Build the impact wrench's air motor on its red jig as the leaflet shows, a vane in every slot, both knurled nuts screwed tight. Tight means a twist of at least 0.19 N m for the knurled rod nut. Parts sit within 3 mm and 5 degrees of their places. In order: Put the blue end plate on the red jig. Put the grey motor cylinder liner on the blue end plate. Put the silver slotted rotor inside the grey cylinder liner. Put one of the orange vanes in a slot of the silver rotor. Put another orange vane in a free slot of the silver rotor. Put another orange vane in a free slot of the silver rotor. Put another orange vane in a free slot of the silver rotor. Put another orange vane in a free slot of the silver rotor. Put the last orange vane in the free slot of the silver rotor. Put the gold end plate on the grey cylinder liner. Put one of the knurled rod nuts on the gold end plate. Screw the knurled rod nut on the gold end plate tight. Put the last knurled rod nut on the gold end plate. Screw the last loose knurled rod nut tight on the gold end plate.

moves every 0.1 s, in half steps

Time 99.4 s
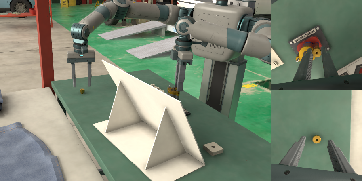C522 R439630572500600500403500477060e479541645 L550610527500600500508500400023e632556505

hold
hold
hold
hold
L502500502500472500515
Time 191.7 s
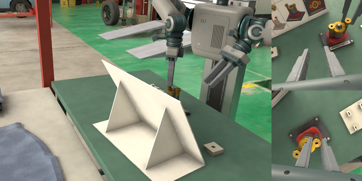C522 R543611541500600500528500596022e517508615 L578600518438577484476500597040e703552510

hold
hold
hold
hold
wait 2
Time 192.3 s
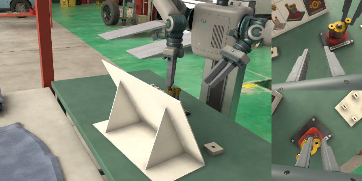C522 R543611541500600500543500590022e518507615 L578600518438577484476500597040e703552510

hold
hold
R501494504500532500500
R501494504500558500500
R501494504500556500500
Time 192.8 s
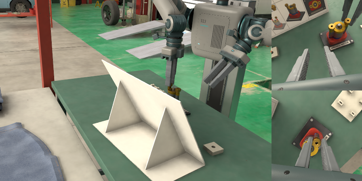C522 R543611541500600500560500580022e520505614 L578600518438577484476500597040e703552510

R501494504500534500500
hold
hold
hold
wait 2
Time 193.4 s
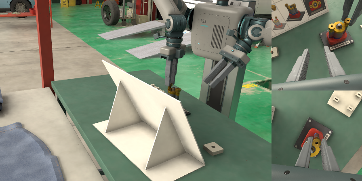C522 R543611541500600500567500575023e521504614 L578600518438577484476500597040e703552510

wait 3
R501494504498522500500
R501494504498540500500
R501494504500540500500
hold
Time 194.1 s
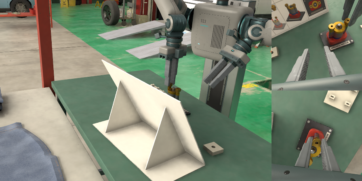C522 R543611541500600500577500564023e522503614 L578600518438577484476500597040e703552510

R501494504500510500500
hold
hold
hold
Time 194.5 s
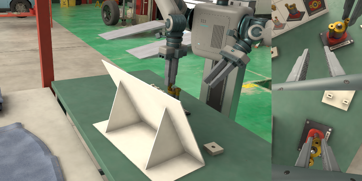C522 R543611541500600500579500561023e523502614 L578600518438577484476500597040e703552510

R501494504500502500517
hold
hold
hold
hold
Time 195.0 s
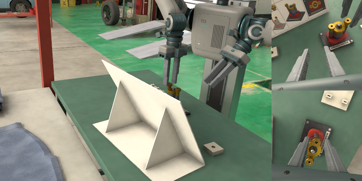C522 R543610541500600500580500560040e523502614 L579599518438577484476500597040e703552510

hold
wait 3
R500500502
R500502502
hold
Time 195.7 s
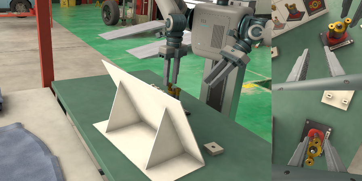C522 R543610541500600500580500560040e523502614 L578600518438577484476500597040e703552510

hold
hold
R497488507502488502500
R491478509505476505500
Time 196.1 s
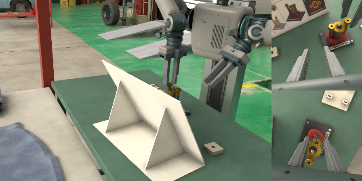C522 R543610541499600501578500563040e523503614 L578600518438577484476500597040e703552510

R480468515509456509500
R469464523512440512500
R458460530512428516500
R449460536511420519500
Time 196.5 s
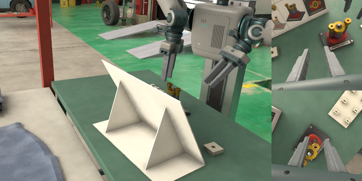C522 R537604545491599505552500586040e522501615 L578600518438577484476500597040e703552510

R445460536509416521500
R443462536507414523500
R442464535503414524500
R442464533501416524500
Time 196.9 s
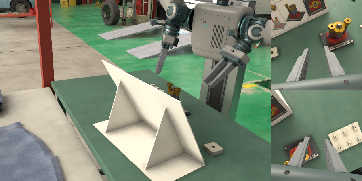C522 R527598550476597500503501600040e519496622 L578600518438577484476500597040e703552510

R444466532499416524500
R444464530495416523500
R446466530493416521500e455468581
R447466528489416522500
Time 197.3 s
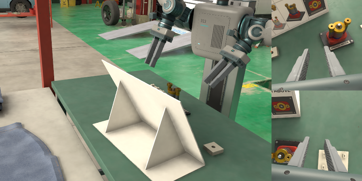C522 R518592555467593483455501589040e512490634 L578600518438577484476500597040e703552510

R449466527487416520500
R451466527484414518500
R453466527484416514500e395540630
R456468529482416513500e392558637
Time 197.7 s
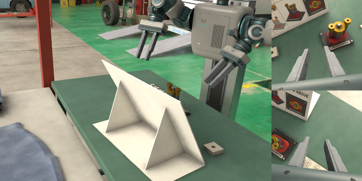C522 R510587559472587459417500556040e500489654 L579600518437576484476500597040e703552510

R459472526481422509500
R465472525481426509500
R473476522480434505500
R479478519482442505500
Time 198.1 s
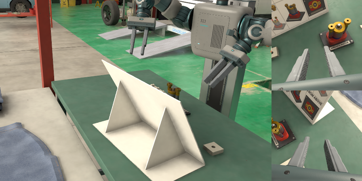C522 R504583563490581442401500517040e485500676 L578599518438577484476500597040e703552510

R482482515486450502500
R488486512488460500500e471544555
R493490507492474499500e482530533
hold
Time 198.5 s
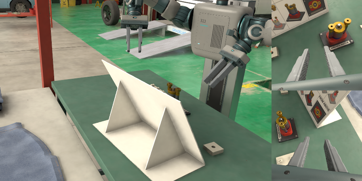C522 R501581564503576436400500495040e479507687 L578600518438577484476500597040e703552510

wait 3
R501500504
hold
hold
R503500504
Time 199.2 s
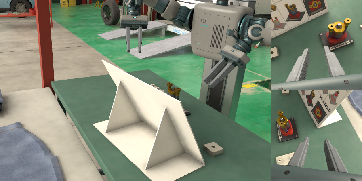C522 R502581564504576436400500494040e479508688 L578600518438577484476500597040e703552510

hold
hold
R500500502
hold
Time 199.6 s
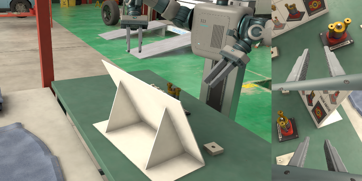C522 R502581564504576436400500494040e479508688 L578600518438577484476500597040e703552510

hold
hold
hold
hold
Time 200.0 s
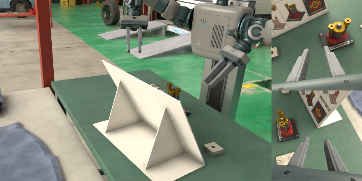C522 R502581564504576436400500494040e479508688 L578600518438577484476500597040e703552510

done
